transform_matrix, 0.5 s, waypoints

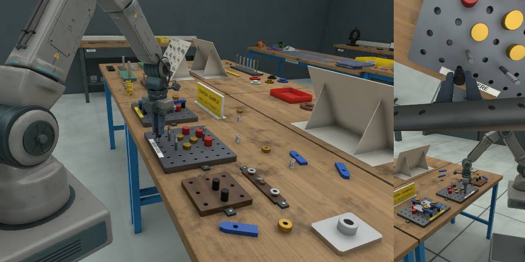R 514 170 70, 0 0 -100, 15 -99 0, 19. Base. Camera -43 -583 460, 65 65 -39, 72 -70 3
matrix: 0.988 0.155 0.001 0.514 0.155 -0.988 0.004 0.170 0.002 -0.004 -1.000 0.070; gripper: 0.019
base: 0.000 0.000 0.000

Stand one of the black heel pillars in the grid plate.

matrix: 0.987 0.159 0.004 0.514 0.159 -0.987 0.004 0.170 0.004 -0.003 -1.000 0.051; gripper: 0.000
base: 0.000 0.000 0.001
